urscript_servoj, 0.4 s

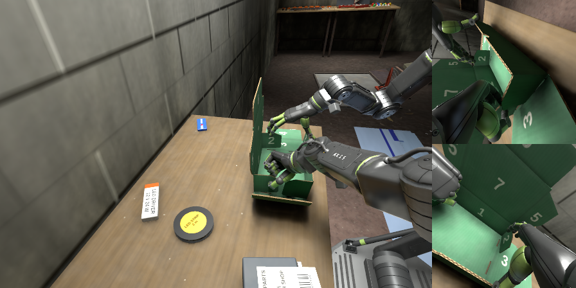R joints 19 22 -34 118 6 -84 36, 466 -116 868, 10 2 -99, 99 8 10, 96, tips 15 -32 110, 21 115 118, 4 123 113, -12 116 116, -28 113 96. L joints 79 40 -113 105 25 -34 6, 517 107 838, 62 21 -76, -14 98 16, 0, tips 18 -36 107, 20 -49 107, 6 -46 62, -10 -43 56, -22 -42 51. Torso joints 443. Base. Camera 472 654 1356, 28 -78 -56, -95 -30 -6
servoj([0.3302, 0.3805, -0.5883, 2.0647, 0.1107, -1.4667, 0.6282]) # right
rq_move(0) # right
set_thumb([0.015, -0.032, 0.110]) # right
set_index([0.021, 0.115, 0.118]) # right
set_middle([0.004, 0.123, 0.113]) # right
set_ring([-0.012, 0.116, 0.116]) # right
set_little([-0.028, 0.113, 0.096]) # right
servoj([1.3853, 0.6896, -1.9742, 1.8278, 0.4369, -0.5874, 0.1094]) # left
rq_move(255) # left
set_thumb([0.018, -0.036, 0.107]) # left
set_index([0.020, -0.049, 0.107]) # left
set_middle([0.006, -0.046, 0.062]) # left
set_ring([-0.010, -0.043, 0.056]) # left
set_little([-0.022, -0.042, 0.051]) # left
set_torso([0.443])
set_base([0.000, 0.000, 0.0000])

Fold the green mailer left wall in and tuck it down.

servoj([0.3351, 0.3779, -0.5878, 2.0519, 0.1123, -1.4594, 0.6252]) # right
set_thumb([0.015, -0.030, 0.111]) # right
set_index([0.021, 0.116, 0.117]) # right
set_middle([0.004, 0.122, 0.114]) # right
set_ring([-0.012, 0.117, 0.116]) # right
servoj([1.3840, 0.6836, -1.9802, 1.8173, 0.4432, -0.5847, 0.1055]) # left
rq_move(254) # left
set_thumb([0.021, -0.061, 0.087]) # left
set_index([0.025, -0.029, 0.090]) # left
set_middle([0.006, -0.045, 0.062]) # left
set_little([-0.022, -0.042, 0.050]) # left
set_base([0.000, 0.000, -0.0001])
